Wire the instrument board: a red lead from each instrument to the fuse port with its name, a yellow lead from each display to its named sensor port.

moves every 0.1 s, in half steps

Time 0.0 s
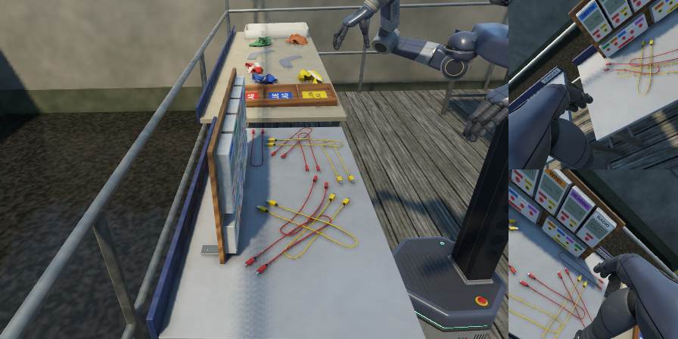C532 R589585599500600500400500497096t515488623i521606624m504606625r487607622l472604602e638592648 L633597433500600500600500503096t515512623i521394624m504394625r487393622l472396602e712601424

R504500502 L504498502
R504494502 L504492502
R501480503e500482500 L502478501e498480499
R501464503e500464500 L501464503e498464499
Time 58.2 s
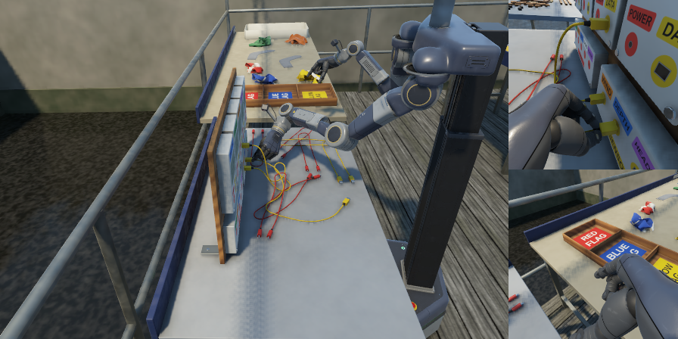C532 R568645689444579475455496589057t515498625i515596627m506544574r490540566l479539560e658658648 L492685563432573497499503600000t513459624i516443625m506455564r490458557l478459552e571648530

R445534455501486498500t500510493i500494498 Lt502515501i499490500m500501509r500501505l500501505
R439540445501484498500t500511486i500492488 L503484499t502515501i499489501r500501503l500501503
R437542438503482499500t501511485i501488482 L514464497t501511500i499489501m500499504r500500502l500500502
R437542434503482499500t501511489i501490485e480508491 L535452495t500503500i500496500m500500502r500500502
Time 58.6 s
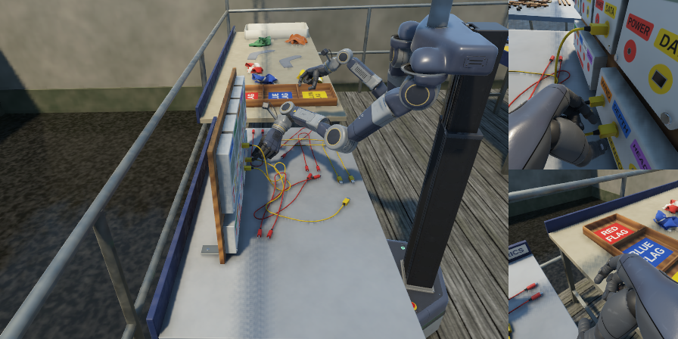C532 R555654678449580469445496583033t516514611i515581615m506544574r490540566l479539560e653661645 L493681563432573497500503600015t516474624i515432626m507456573r490460562l478461557e571649528

R439542430501482498500t501511495i501491493e480504496 L561446494500502500500i500501500r500500502l500500502
R442542427501482498500t500507499i501490499e476506494 L575442487500510500500r500500502e536540472
R443542425503484499500i501495500e475508492 L572436474501522498500t500499500r500500502e554554466
R446540423503484499500t500500499i500496500e475506492 L557432459499530497500r500500502e555550458
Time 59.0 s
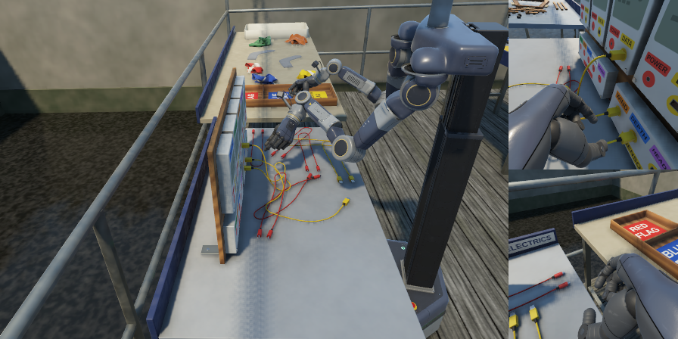C532 R541664663454581463434497575018t516524607i517570608m506544574r490540566l479539560e649662643 L507669561432573504509503600015t515474625i515432626m507457574r490460565l478461559e579657522

R450538420503484499500t500499500i500498500e475504492 L538432451499534497500e543536451
R453540417503484499500t500501500 L525440441498536499500
R456542414501484498500t500503499i501495498m500500499 L517452425498536499500
R461542414501482498500t501502500i500500499m501500500 L511466409499536497500
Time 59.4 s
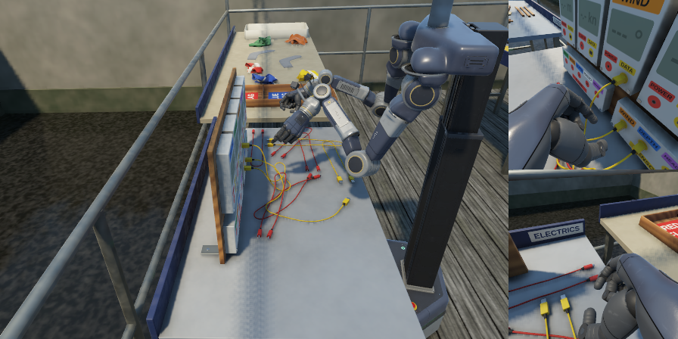C532 R531673645461582459425497566016t516525606i517567608m506544574r490540566l479539560e643663641 L514656549437575521535503594015t515474624i515432626m507457574r490460566l478461559e588665510

R465540413503482499500i500501500 L505478398499534497500
R470542413503484499500m500500501e479502493 L502486390500532500500
R472544412502484501500e478500495 L500490387500528500500
R474546417502484501500 L500494389498526499500
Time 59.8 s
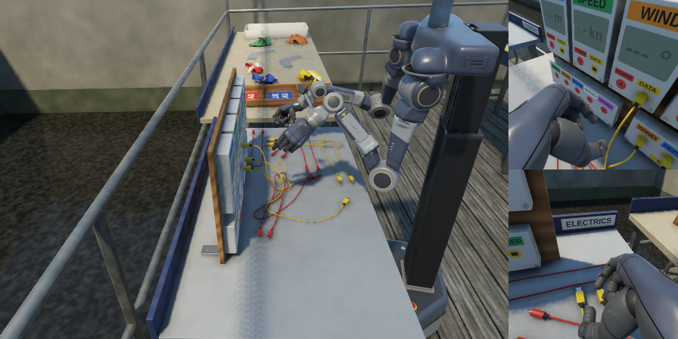C532 R524683626467583456417497555015t517526607i517568608m506544574r490540566l479539560e638664639 L515652526445576536556502583015t515474624i515432626m507457574r490460566l478461559e605670500

R477548427501488498500 L497496390497526501500
R481548444500494500500 L500494389497524501500
R485542463 L502492388498524499500
R492528479500498500500 L503492390498524499500
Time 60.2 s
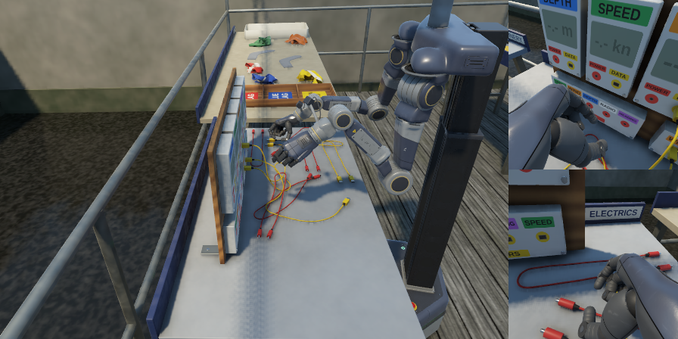C532 R519693613470584454414497550015t517526607i517568608m506544575r490540566l479539560e634665636 L514651502453576544571503571015t515474624i515432626m507457574r490460566l478461559e611671499

R497512492 L503492390498522499500
L506492394498522499500
L509490393498524499500e466486446
L519490395500526500500e472482434
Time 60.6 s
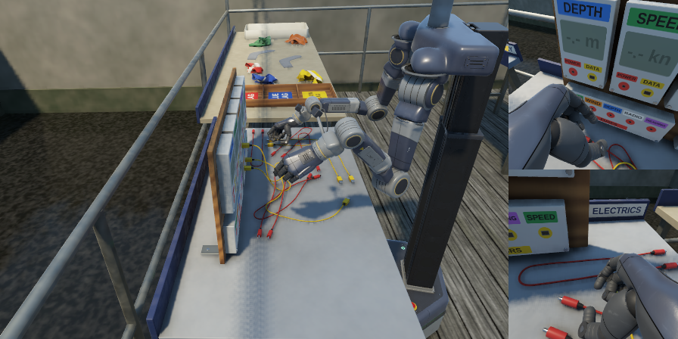C532 R518695612471584454413497549015t517526607i517568608m506544575r490540566l479539560e634665636 L516650478461577551582503557015t515474624i515432626m507457574r490460566l478461559e605669491

L534488399500528500500e480478430
L554486414498532499500
L575484436497536501500
L592484459497536501500
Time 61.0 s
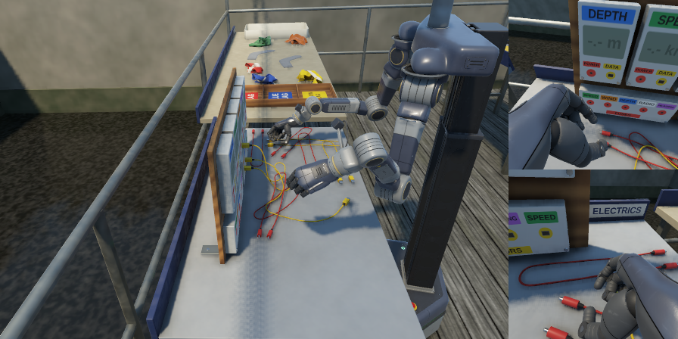C532 R518695612471584454413497549015t517526607i517568608m506544575r490540566l479539560e634665636 L527647460474577558593503536015t515474624i515432626m507457574r490460566l478461559e602664477

L601484478496534498500e519488465
L597486492496532498500e535490465
L583488499498526499500e545492467
L560492502501518498500e544494473
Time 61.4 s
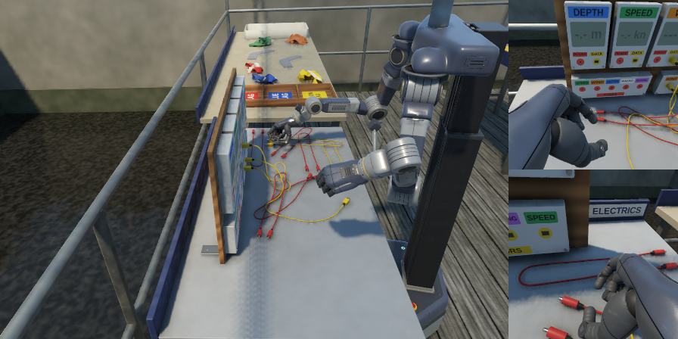C532 R519695612471584454413497549015t517526607i517568608m506544575r490540566l479539560e634665636 L548644456488579560599504514015t515474624i515432626m507457574r490460566l478461559e609662470

L529498504501510498500e526496485
hold
hold
hold
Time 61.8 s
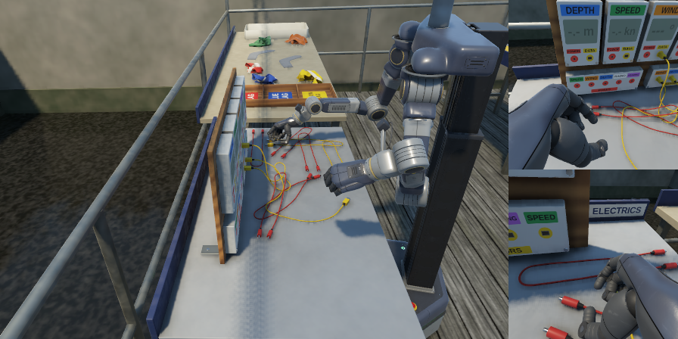C532 R518695612471584454413497550015t517526607i517568608m506544575r490540566l479539560e634665636 L551644457491579561599503510015t515474624i515432626m507457574r490460566l478461559e612662468

L502498501
hold
R504498502 L504498502
hold
L504498502
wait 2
R494514484500502500500
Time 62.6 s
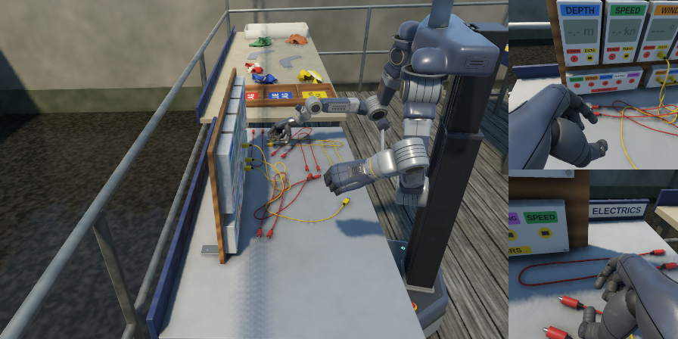C532 R519695612471584454413497549015t517526607i517568608m506544575r490540566l479539560e634665636 L552644457491579561599503510015t515474624i515432626m507457574r490460566l478461559e612662468

R485532470
R484540471
R490538483501502503500
R496532489
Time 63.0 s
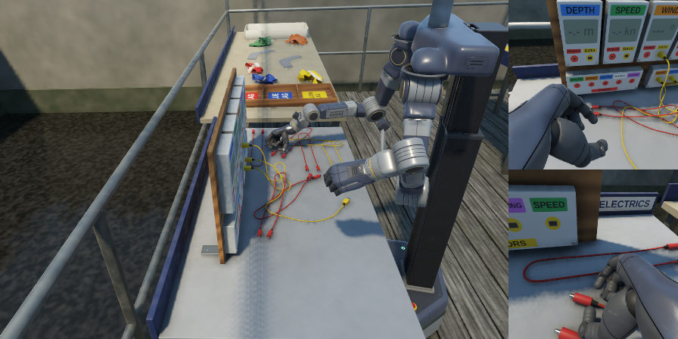C532 R515703606470584455414497550015t517526607i517568608m506544575r490540566l479539560e631665633 L551644457491579561599503510015t515474624i515432626m507457574r490460566l478461559e612662468

R500526496
R501516498
R502504501500500500500
Rt499500500
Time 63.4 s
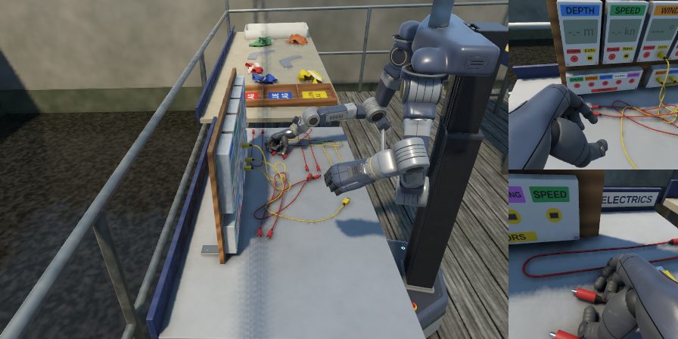C532 R515706605470584455414496551015t518526606i517568608m506544575r490540566l479539560e631666632 L552644457491579561599503510015t515474624i515432626m507457574r490460566l478461559e612662468

R502502501
hold
hold
R502504501t499500501e497498507
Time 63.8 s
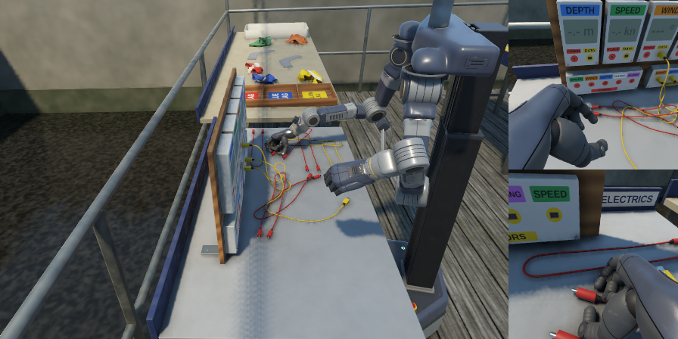C532 R515706605470584455414496551015t518526606i517568608m506544575r490540566l479539560e630666632 L552644457491579561599503510015t515474624i515432626m507457574r490460566l478461559e612662468

R502508501
hold
Rt498500501
hold
